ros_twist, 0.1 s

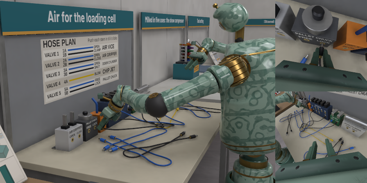R 433 -442 267, 44 62 -64, 81 -58 0, 28. L 679 214 53, 58 1 -81, 0 -100 -1, 14. Base. Camera -88 1547 532, 39 -90 -20, -92 -40 0

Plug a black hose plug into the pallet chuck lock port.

right_twist: {linear: {x: 0.000, y: 0.000, z: 0.000}, angular: {x: 0.00, y: 0.00, z: 0.00}}
right_gripper: {position: 0.028}
left_twist: {linear: {x: 0.018, y: 0.001, z: -0.003}, angular: {x: 0.00, y: 0.00, z: 0.00}}
left_gripper: {position: 0.007}
cmd_vel: {linear: {x: 0.000, y: 0.000}, angular: {z: 0.00}}
